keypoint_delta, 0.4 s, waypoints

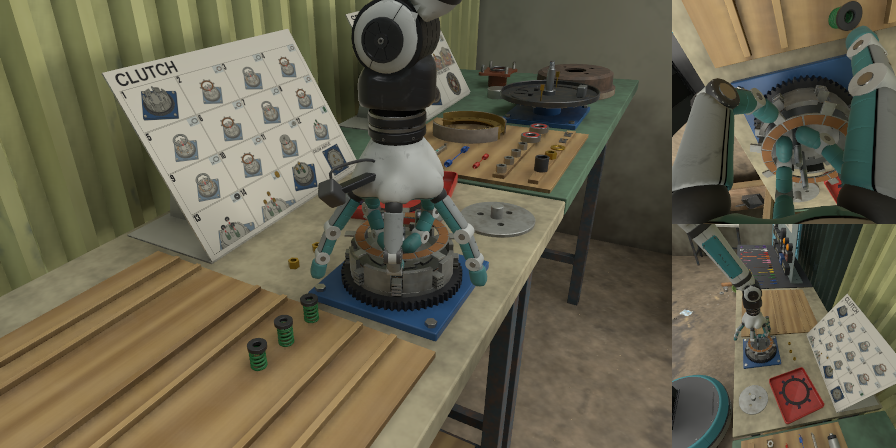R 54 327 543, 0 100 0, 18 0 98, 26, tips 0 -23 133, 89 -29 145, 12 17 132, -12 17 132, -90 -29 145. Camera 398, -3 45 89, 100 6 0

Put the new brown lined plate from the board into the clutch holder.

R500503501502499512497500483t500508495i500500500m503494498r497493497l500500500
